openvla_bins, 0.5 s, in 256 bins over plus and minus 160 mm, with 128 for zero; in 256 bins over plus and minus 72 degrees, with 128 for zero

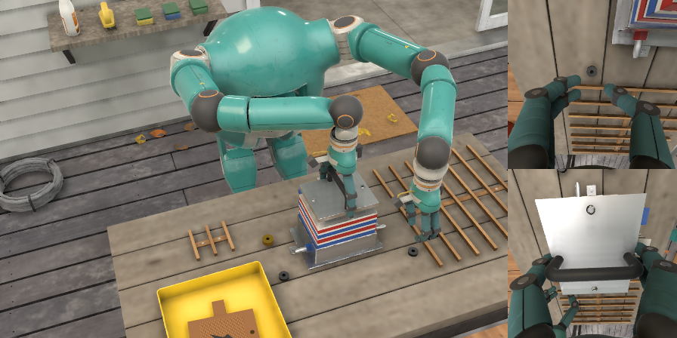R 199 55 1370, 3 74 67, -31 -63 71, 113, tips 0 -65 147, 12 66 147, -12 66 147. L 386 139 1379, 5 74 67, -30 -63 71, 33, tips 0 26 146, 12 -25 147, -12 -24 146. Base. Camera 1146, -5 -73 -68

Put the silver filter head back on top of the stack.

128 141 140 128 128 128 240 128 94 127 128 157 126 128 157 126 128 128 128 128 128 128 68 128 128 128 128 128 128 128 128 128 128 128 128
